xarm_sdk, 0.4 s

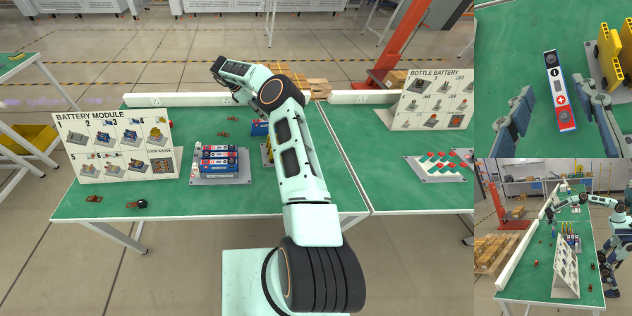R 703 -18 947, 5 -64 -76, -100 -8 0, 57. Base. Camera -4 132 1487, 62 -3 -78, -4 -100 0
arm.set_servo_cartesian([702.6, -17.8, 946.8, -180.0, -40.3, -85.3])
arm.set_gripper_position(348)
base.move(0.0, 0.0, 0.0)

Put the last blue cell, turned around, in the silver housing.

arm.set_servo_cartesian([702.7, -19.4, 943.7, -179.7, -40.3, -85.4])
base.move(0.0, 0.1, 0.0)
